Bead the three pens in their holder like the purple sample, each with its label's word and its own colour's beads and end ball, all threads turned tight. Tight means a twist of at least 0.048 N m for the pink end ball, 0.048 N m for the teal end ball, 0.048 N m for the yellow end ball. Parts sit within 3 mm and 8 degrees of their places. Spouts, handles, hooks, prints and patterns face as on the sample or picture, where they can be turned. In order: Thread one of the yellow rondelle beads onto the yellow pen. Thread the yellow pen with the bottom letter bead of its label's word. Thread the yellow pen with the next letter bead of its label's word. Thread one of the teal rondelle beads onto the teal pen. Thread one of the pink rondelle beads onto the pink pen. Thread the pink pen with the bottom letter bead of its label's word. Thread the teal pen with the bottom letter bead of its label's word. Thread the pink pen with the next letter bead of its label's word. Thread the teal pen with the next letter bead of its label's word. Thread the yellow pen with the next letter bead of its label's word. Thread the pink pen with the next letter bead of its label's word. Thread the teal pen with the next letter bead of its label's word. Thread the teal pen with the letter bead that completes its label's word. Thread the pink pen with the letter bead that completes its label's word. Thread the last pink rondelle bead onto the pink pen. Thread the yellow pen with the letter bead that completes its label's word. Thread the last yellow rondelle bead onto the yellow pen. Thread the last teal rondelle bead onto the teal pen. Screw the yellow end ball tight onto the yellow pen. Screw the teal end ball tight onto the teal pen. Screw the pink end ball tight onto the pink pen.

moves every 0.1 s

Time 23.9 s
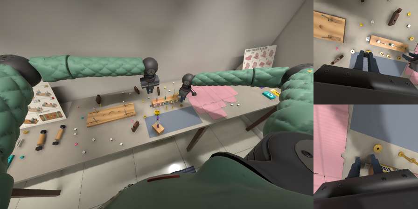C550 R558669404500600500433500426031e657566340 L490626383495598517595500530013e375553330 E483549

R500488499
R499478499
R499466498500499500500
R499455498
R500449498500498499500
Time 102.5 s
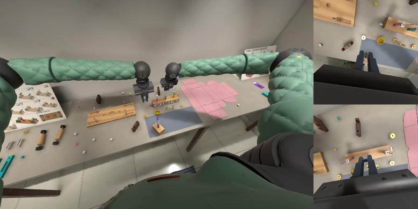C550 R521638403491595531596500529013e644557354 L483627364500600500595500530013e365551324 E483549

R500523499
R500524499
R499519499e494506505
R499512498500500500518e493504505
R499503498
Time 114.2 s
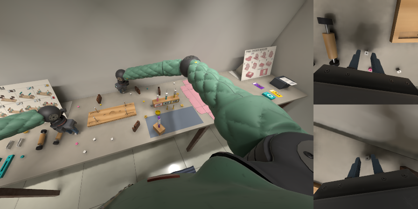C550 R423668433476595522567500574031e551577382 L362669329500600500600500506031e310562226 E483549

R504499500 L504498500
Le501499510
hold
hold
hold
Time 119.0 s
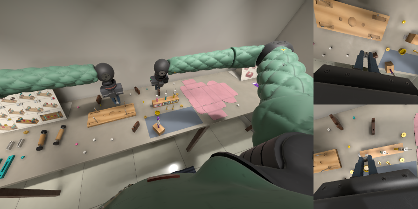C550 R504629398490595531595500531014e632553363 L440627360501600500596499530013e334550294 E483549

hold
hold
R498498499 L498499498
R497498498 L498499498500499500500
hold
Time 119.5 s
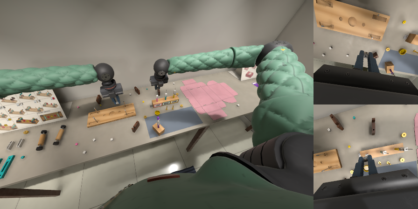C550 R503629398490595531595500531014e632553363 L439627360501600500595500530013e334550293 E483549

hold
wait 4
R500500499
R500502499500501500500
R499504499
R499504498
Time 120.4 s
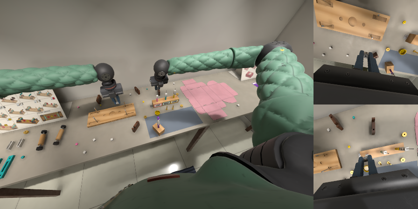C550 R503630398490595531595500530014e631554364 L439627360501600500595500530013e334550293 E483549

R500504498500501500500
R500504498
R500505499
R499505499
R499504499
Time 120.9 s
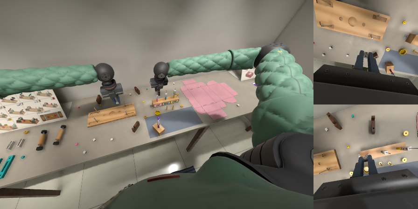C550 R503634398490595531596500529014e631555364 L439627360501600500595500530013e334550293 E483549

R500504498
R500504498
R500504499
R499502499
hold
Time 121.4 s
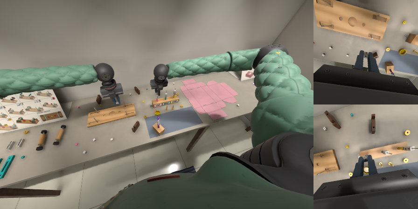C550 R503636398490595531596500529014e631557364 L439627360501600500595500530013e334550293 E483549

hold
hold
R500504498
R500511498
R499516499
R499516499
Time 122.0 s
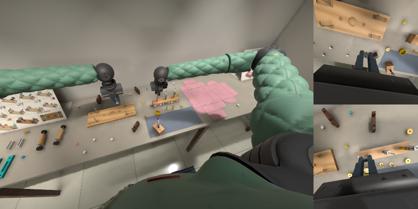C550 R503641398490595531596500529014e630559364 L439627360501600500595500530013e334550293 E483549

R500513499
R500508499500500500518
R499503498
hold
hold
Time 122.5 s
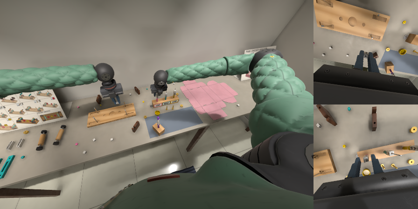C550 R503646398490595530596501529032e630561364 L439627360501600500595500530013e334550293 E483549

R500496499 L501499499
R500488499e495494503 L509499504
R499478499 L519499509
R500465500 L531498515
R505455499500501499500 L542498520
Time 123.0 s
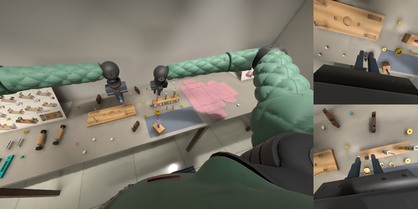C550 R503636398490595531596500529032e631556364 L448626364501600499595500530013e341551301 E483549

R520461498499505499500 L548499524501500501500e541501542
R536474498498509499500 L549499524
R548489499498511500500 L550498524
R552501497498512500500 L549498524e544506536
R553506498497513499500 L547498524e545504533
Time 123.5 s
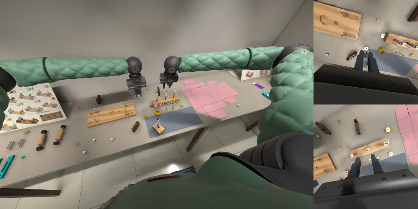C550 R523626397496596529599501513032e646552352 L474627378499600500595501530013e363552322 E483549

R553506498497513499500 L547499524e547506532
R553506498497513499500e530503470 L547499524e549507530
R553506497497513500500e529501469 L548498524e550507527
R552506497497512500500 L548498524e552507525
R554506497497513500500 L549498524e554508523
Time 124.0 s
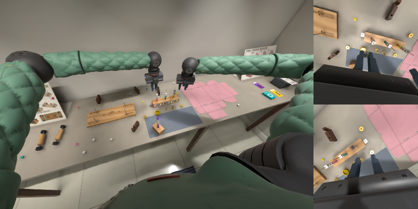C550 R552630397502597523599500489032e664553333 L500627392499600499595501530013e388553337 E483549

R554505498497513500500 L547498523e553506520
R553506498497512500500 L542500521e549508516
R552506498498512500500 L529503515e538509511
R551505498498512500500 L516506508
R552506497497512501500 L506505503
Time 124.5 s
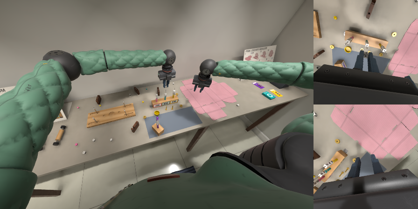C550 R581635396506598517594500465032e676554312 L519630402499600500595501530013e407556344 E483549

R551506497497511501500
R553505498498511501500
R552505498498511501500e511505473
R552506498498511501500
R552506498498510501500
